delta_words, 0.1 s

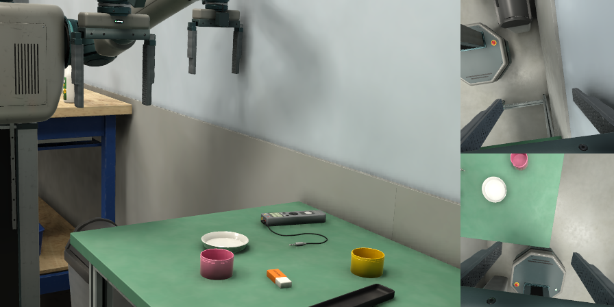R -221 178 1311, 0 100 0, -86 0 -51, 128. L -39 161 1907, 0 100 0, 86 0 51, 128. Base. Camera 465, 1 21 98, 100 -4 0

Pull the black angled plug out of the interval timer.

R close 4 L close 3
